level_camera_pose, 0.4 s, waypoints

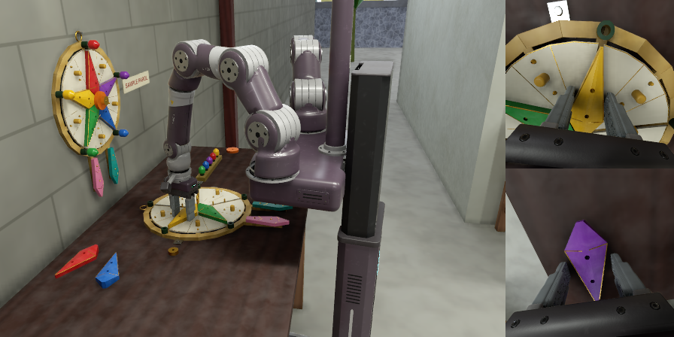R 184 627 1690, -1 100 0, -97 -1 25, 64. L -229 612 1145, -1 100 1, -88 -1 48, 46. Base. Camera 642, -1 37 93, 100 2 0
R546657673499600500403499525064 L443653536499600501412499548046 B500500500

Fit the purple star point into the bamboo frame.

R546657673499600500403499525042 L443653536499600500412499548041
